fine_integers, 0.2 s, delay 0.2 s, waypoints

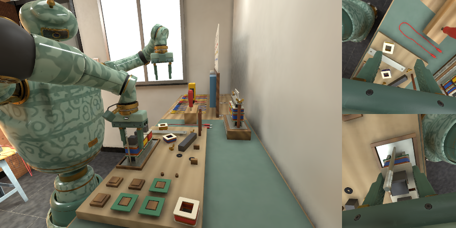R 401 -90 88, 0 0 -100, -100 -1 0, 47. L 419 291 286, 1 0 -100, 93 37 1, 60. Base. Camera 665 -562 348, -24 93 -29, 97 23 -7
40088,-9023,8768,22302,-22116,-47,4698,41947,29104,28565,17627,25924,26,6002,0,0,0

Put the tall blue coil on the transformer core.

40138,-9015,8722,22155,-22259,-51,5698,41960,29200,28553,17675,25891,27,6002,-2,-47,-2
